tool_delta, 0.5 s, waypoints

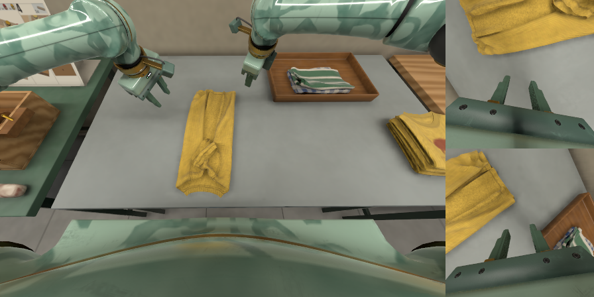R 97 338 444, 0 94 33, 44 -30 85, 42. L -193 341 355, 6 97 23, -47 23 -85, 41. Base. Head 0 63. Camera 1270, 0 89 45, 100 0 0

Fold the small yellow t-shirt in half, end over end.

R470506493503498468503 L462461507505491459501 B500500500
